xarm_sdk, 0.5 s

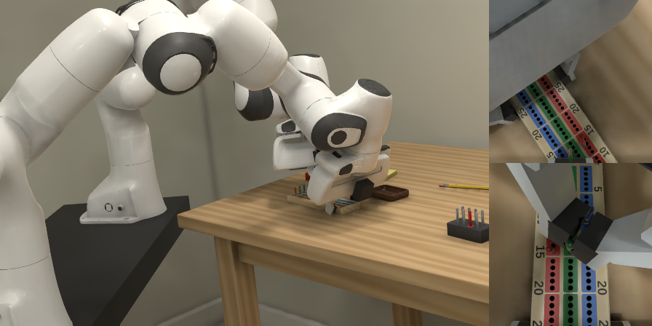R 600 57 15, -30 31 -90, 71 70 1, 55. L 556 109 52, 6 -33 -94, -99 -17 0, 3. Camera 678 -1610 501, -16 96 -22, 98 14 -11
right.set_servo_cartesian([600.3, 57.4, 15.2, 179.5, -25.6, 134.8])
right.set_gripper_position(582)
left.set_servo_cartesian([555.8, 108.7, 52.4, -180.0, -19.7, -80.3])
left.set_gripper_position(31)

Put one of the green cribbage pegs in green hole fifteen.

right.set_servo_cartesian([597.1, 56.1, 5.2, 179.9, -25.9, 134.7])
right.set_gripper_position(474)
left.set_servo_cartesian([556.0, 108.7, 49.4, -180.0, -19.8, -80.2])
left.set_gripper_position(2)
